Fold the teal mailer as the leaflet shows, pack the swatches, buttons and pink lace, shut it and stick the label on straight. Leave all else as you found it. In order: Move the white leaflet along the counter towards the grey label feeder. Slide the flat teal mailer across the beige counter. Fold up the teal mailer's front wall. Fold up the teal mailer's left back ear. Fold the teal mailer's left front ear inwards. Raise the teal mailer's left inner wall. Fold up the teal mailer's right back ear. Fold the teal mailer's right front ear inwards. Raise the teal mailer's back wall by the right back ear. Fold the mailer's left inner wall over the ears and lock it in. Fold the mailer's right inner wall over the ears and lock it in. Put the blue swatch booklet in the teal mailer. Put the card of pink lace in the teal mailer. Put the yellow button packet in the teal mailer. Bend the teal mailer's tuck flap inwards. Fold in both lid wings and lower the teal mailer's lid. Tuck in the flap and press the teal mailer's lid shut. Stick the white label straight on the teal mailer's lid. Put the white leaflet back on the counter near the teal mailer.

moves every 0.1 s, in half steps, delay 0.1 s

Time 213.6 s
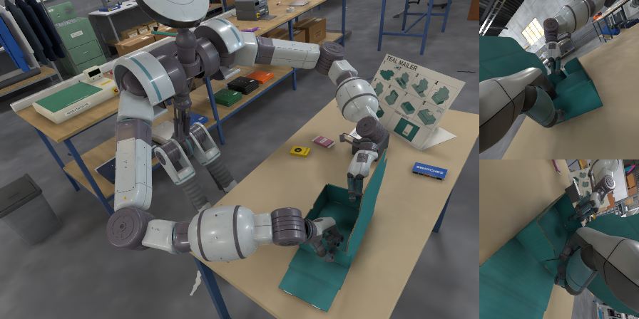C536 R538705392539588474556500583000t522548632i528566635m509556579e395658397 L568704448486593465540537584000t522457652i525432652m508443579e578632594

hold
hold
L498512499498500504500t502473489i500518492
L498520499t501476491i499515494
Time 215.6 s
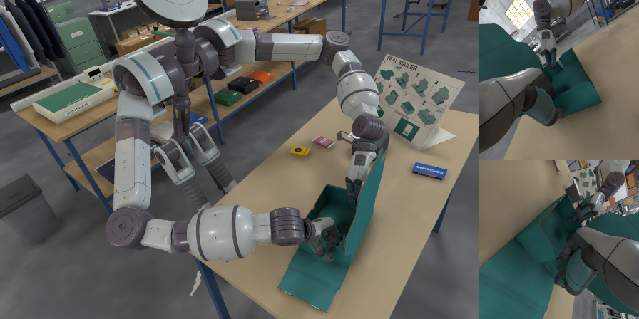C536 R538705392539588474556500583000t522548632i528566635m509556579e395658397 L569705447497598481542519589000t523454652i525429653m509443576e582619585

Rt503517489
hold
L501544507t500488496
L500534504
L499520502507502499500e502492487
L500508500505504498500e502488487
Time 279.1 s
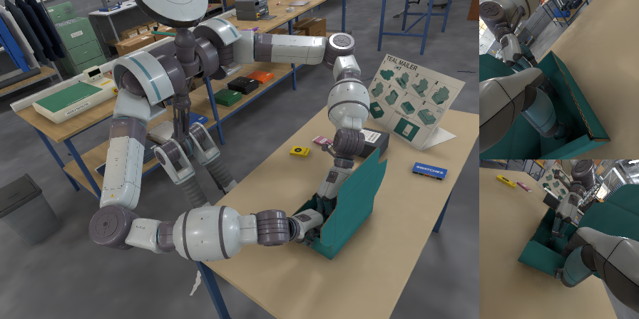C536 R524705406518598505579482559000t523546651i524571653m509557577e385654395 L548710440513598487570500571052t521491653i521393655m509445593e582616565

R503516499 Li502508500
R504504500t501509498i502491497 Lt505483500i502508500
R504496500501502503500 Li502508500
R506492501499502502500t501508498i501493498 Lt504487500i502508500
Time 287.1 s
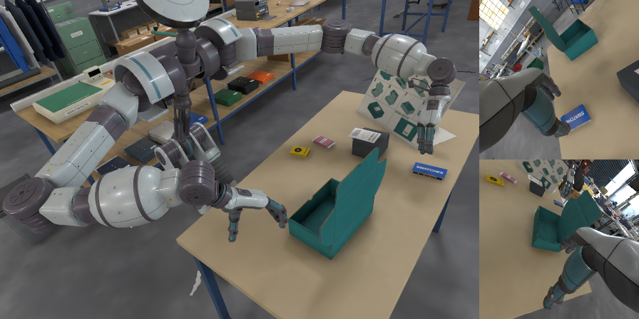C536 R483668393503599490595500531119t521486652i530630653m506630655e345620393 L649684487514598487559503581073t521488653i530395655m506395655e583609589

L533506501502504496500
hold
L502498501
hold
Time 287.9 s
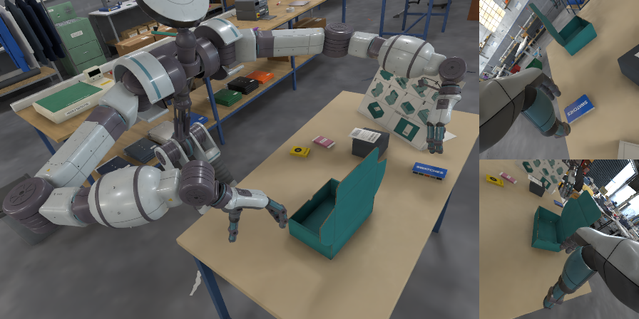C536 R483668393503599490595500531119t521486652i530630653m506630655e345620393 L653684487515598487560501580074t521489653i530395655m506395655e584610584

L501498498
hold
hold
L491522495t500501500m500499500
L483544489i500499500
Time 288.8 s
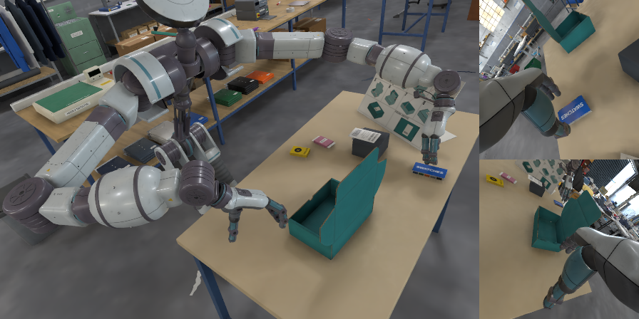C536 R483668393503599490595500531119t521486652i530630653m506630655e345620393 L648696484515598487560501580076t521490653i530394655m506394654e583615583

L493522496
hold
hold
hold
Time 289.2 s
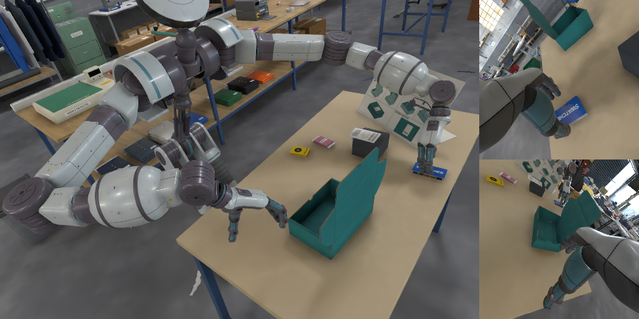C536 R483668393503599490595500531119t521486652i530630653m506630655e345620393 L646702482515598487560501580076t521490653i530394655m506394654e582618582

hold
L499500502
hold
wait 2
L501512498t500499500i500501500m500501500
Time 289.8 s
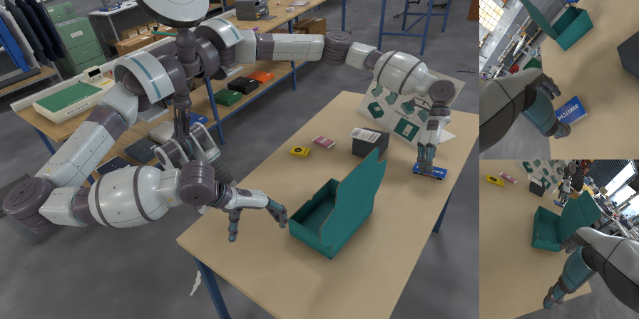C536 R483668393503599490595500531119t521486652i530630653m506630655e345620393 L646702483515598487560501580076t521490653i530394655m506394654e582618583

L505528496m500502500
L505538494t500498500m500501500
L505538494t500494500i500503500m500502500
L505534496t500498500i500502500
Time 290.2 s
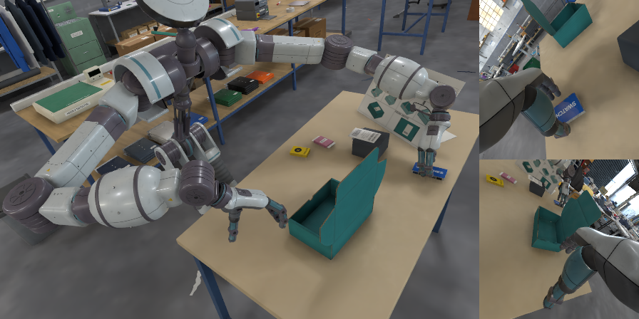C536 R483668393503599490595500531119t521486652i530630653m506630655e345620393 L647708482515598487560501580074t521489653i530395655m506395654e582621580

L504526497t500496500i500502500m500502500e498508486
L501518498t500501500i500500499m500501500
Lt500501500
Li501500500
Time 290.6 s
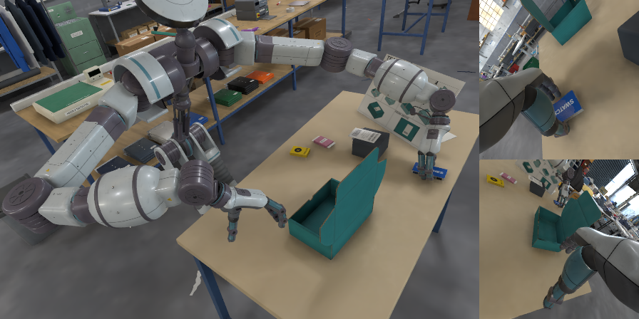C536 R482668394503599490595500531119t521486652i530630653m506630655e345620393 L647711481515598487560501580071t521488653i529397654m506397655e582623577

L504516502500500500500i501499501
hold
Lt500498500i500502501m500502500
Lt500495500i500506500m500505500
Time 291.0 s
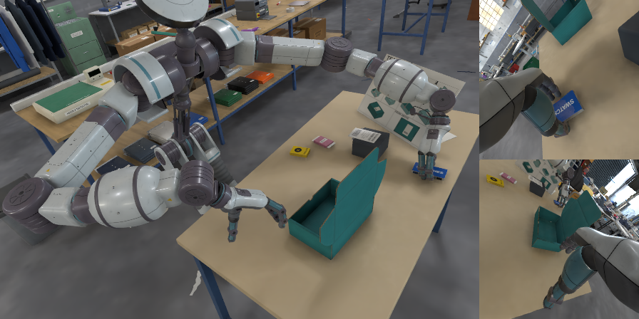C536 R483668394503599490595500531119t521486652i530630653m506630655e345620393 L648711481515598487560502580070t521487653i530397655m506397655e582623577

Lt500492500i500510500m500508500
Lt501488500i500512500m500510500
Lt501488500m500511500
Lt501489500i501512500m500511500
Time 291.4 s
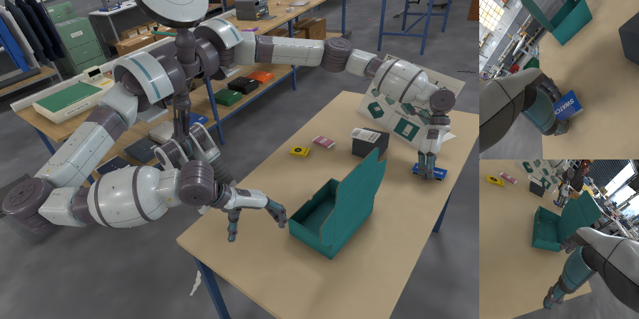C536 R483668393503599490595500531119t521486652i530630653m506630655e345620393 L647711481515598486560502580057t520481653i529402655m506406655e582623577

Lt501502500i501513500m500499500
Lt501498500i501502500m500502499
Lt501492499i500502499m500504498
Lt502486498i500505498m500506498
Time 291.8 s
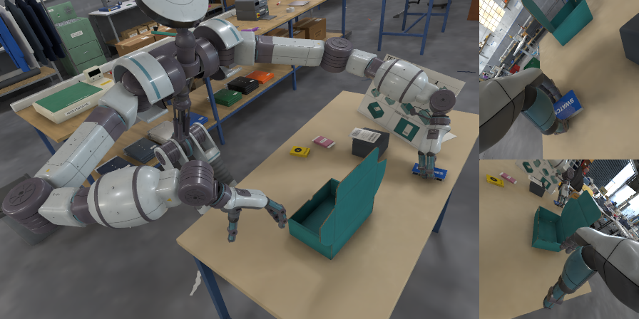C536 R483668393503599490595500531119t521486652i530630653m506630655e345620393 L647711481515598486560502580053t520481653i529406655m506408655e582623577

Lt502485498i500508498m500506498
Lt502485498i500509499m501508498
hold
hold
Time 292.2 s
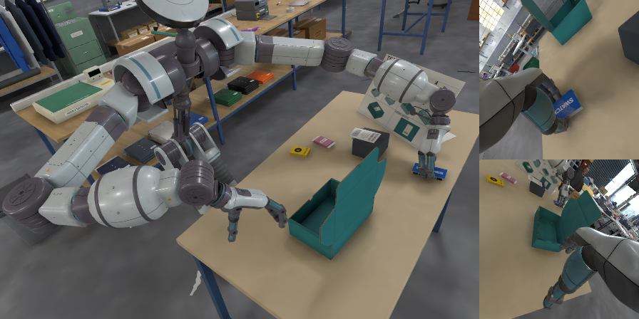C536 R483668394503599490595500531119t521486652i530630653m506630655e345620393 L648711481515598487560502580051t520479653i529407654m506409654e582623577

L497488505
L493458510
L490418511e508452547
L481398515e507442553
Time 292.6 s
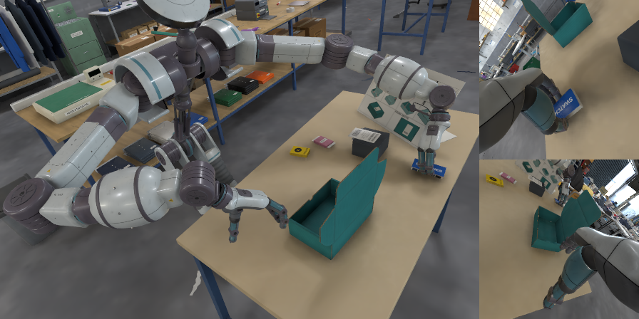C536 R483668393503599490595500531119t521486652i530630653m506630655e345620393 L647705482515598487560501580048t521478653i529407655m506412654e582620581

L466396514500498500500m500503500e506442559
L449410512501494503500
L427438507502490505500
L409464503504488506500
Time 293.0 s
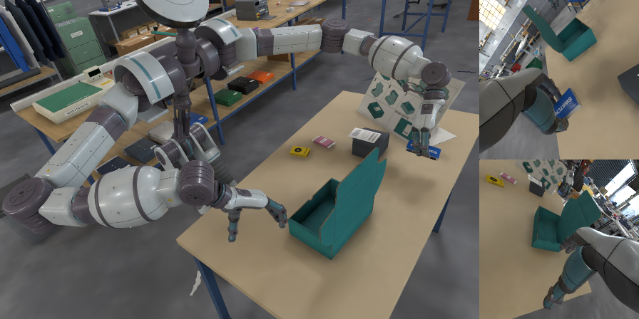C536 R483668393503599490595500531119t521486652i530630653m506630655e345620393 L638684485516598488557501582048t521478653i529407655m506412654e583608595

L396482501504486506500e489474560
L393488499502484505500e489476553
L391492498501484507500e488482550
L391496498503484508500e490484537
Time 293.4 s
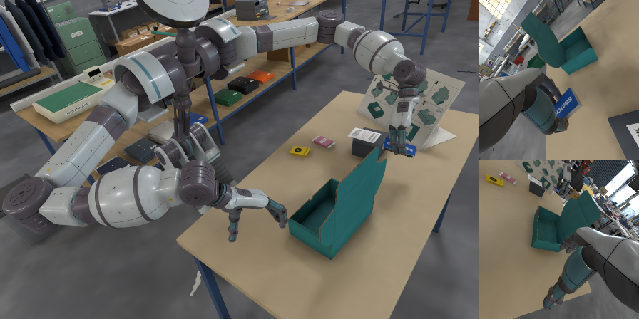C536 R483668393503599490595500531119t521486652i530630653m506630655e345620393 L615679485514599492547501588048t521478653i529407655m506412654e581602608

L392496496503484508500e492486529
L395490491502486505500e494484521
L395498482502488505500e499490502
L402496463502490505500e506490485
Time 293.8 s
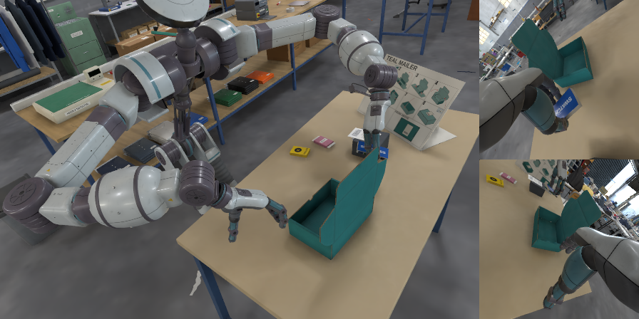C536 R483668393503599490595500531119t521486652i530630653m506630655e345620393 L591679483510599495537500593048t521478653i529407655m506412654e579598616

L409500444e514492455
L418504431501498503500e518494435
L426500421t500487498e519494424
L427502420e517496419
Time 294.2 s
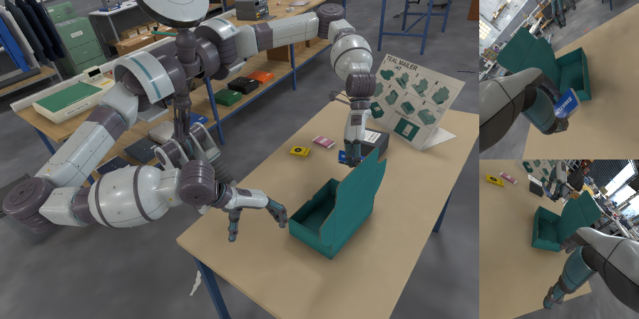C536 R483668393503599490595500531119t521486652i530630653m506630655e345620393 L572678470509600497533500594048t521478653i529407655m506412654e581596607

L426504421e513498412
L426500421e510496411
L426504421e507500407
L426504421e504504410
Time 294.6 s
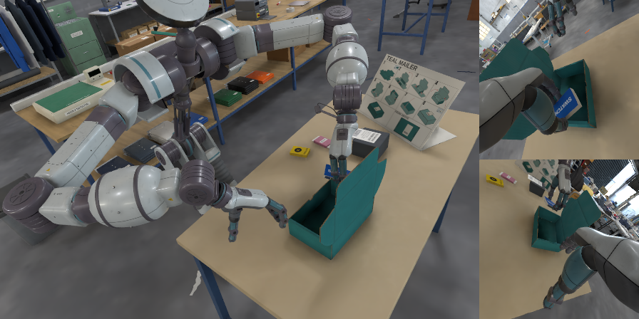C536 R483668393503599490595500531119t521486652i530630653m506630655e345620393 L554679451508600497533500594048t520478653i529407655m506412654e585595582

L427502420e499504405
L428504420498500499500e494504402
L439516422497500496500e490512405
L453522424496500494500
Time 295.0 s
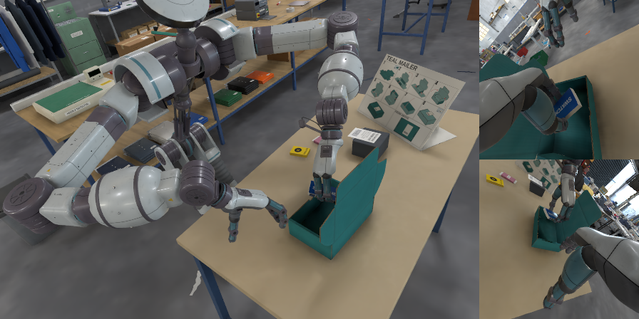C536 R483668393503599490595500531119t521486652i530630653m506630655e345620393 L540680435509600497533500594048t520478653i529407655m506412654e584596566

L481534445496500494500
L508536466496500491500
L515524488
hold
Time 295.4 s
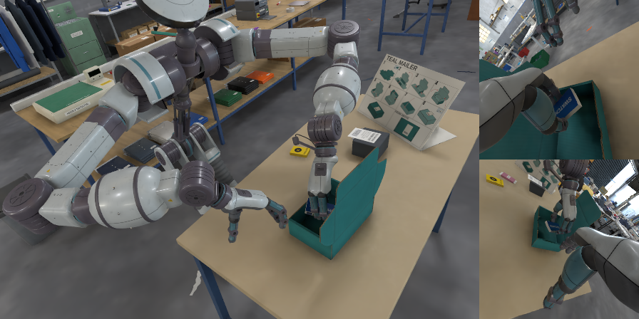C536 R483668393503599490595500531119t521486652i530630653m506630655e345620393 L537687424514599495533500594048t520478653i529407655m506412654e582601552

L504500502
hold
hold
hold
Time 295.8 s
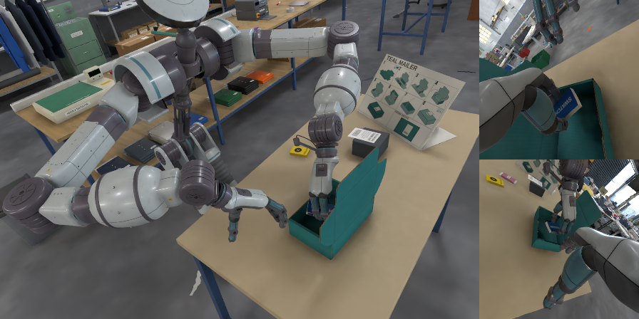C536 R483668393503599490595500531119t521486652i530630653m506630655e345620393 L538687424514599494533501594048t520478653i529407655m506412654e582601552

L500526500498500495500
L497554501496502491500
L495572502497502489500e494546490
L498572499497500489500e493544492
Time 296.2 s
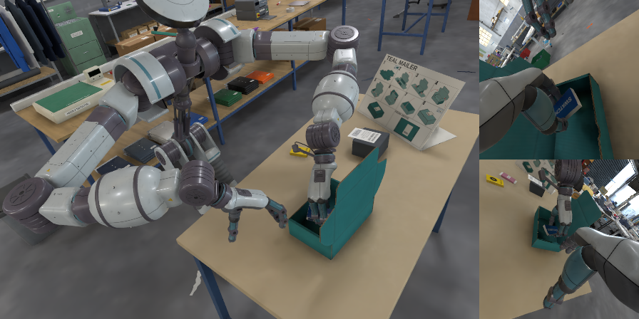C536 R483668393503599490595500531119t521486652i530630653m506630655e345620393 L537697424520598492534500594048t520478653i529407655m506412654e581607551

L498560499496500494500e494540495
L497544501497500496500e495532497
L497532501
L498526499
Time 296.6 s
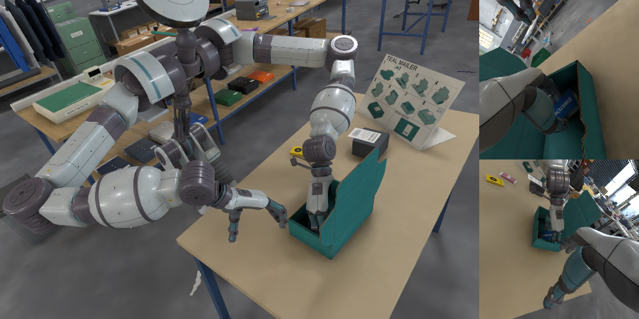C536 R483668393503599490595500531119t521486652i530630653m506630655e345620393 L537707424523597491534501594048t520478653i529407655m506412654e580613550

L500518500
hold
L502506501
hold
Lt501490499i500506499m500502500
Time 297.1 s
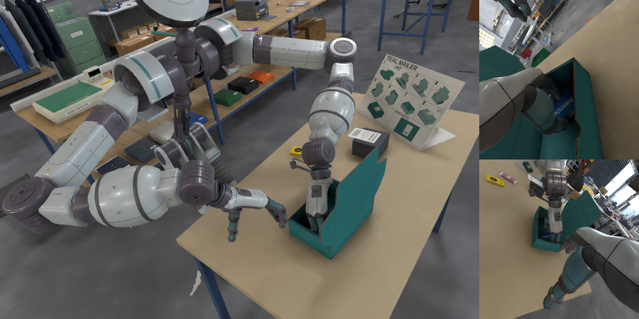C536 R483668394503599490595500531119t521486652i530630653m506630655e345620393 L537709424523597490534501594048t521478653i529407655m506412654e579616550

Lt500497500i500502500m500501500
Lt500501500i500499500m500499500
hold
Li500499500
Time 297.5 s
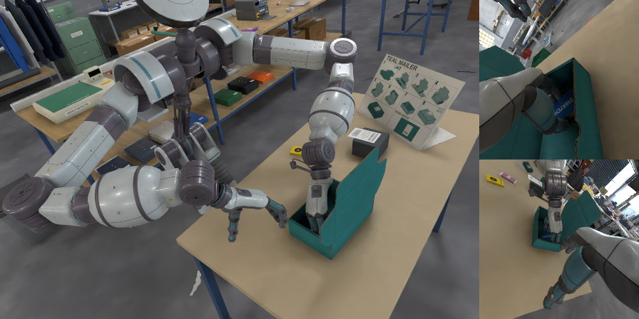C536 R483668393503599490595500531119t521486652i530630653m506630655e345620393 L537709424523597490534502594051t521480653i530406655m506412653e579616550

Lt500500499i500499500m500498501
Lt500502500i500497500m500496501
Lt500503500i500497500m500494501
Lm500494501
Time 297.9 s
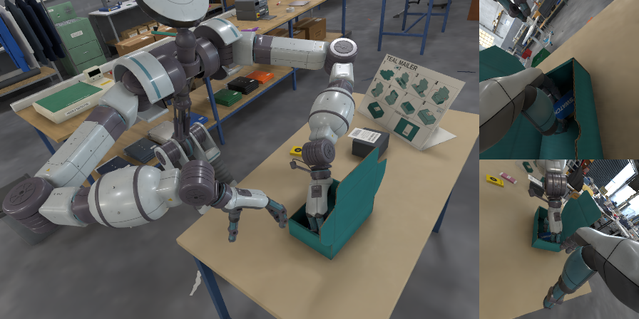C536 R483668393503599490595500531119t521486652i530630653m506630655e345620393 L537709424523597490534501594055t520481653i530404655m506410654e579616550

Lt500501500
Lt500499500m501500500
Lm500501500
Lm500502500
hold
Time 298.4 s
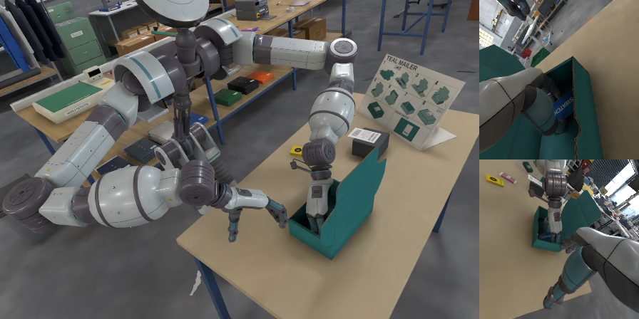C536 R483668393503599490595500531119t521486652i530630653m506630655e345620393 L537709424523597491534501594057t521482653i530403655m506406654e579616550

hold
L502474501501500503500
L503444499504500506500
L503418499503500511500m500497500e510434503
L500408504504500513500i500499500m500495500
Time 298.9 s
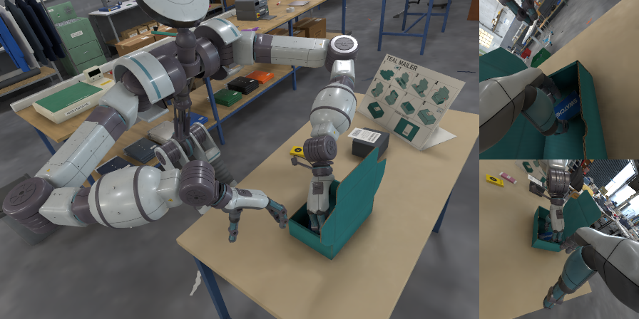C536 R483668393503599490595500531119t521486652i530630653m506630655e345620393 L538704424521597492534501594057t521482653i530403655m506407654e580612551

L496404521506500514500t501504500i500496500m500492500
L492412541506502514500t501501500i500499500m500497500
L501442568505506512500t501504500i500497500m500496500e512458565
L515470589505508507500t500506500i500494500m500494500e512472585
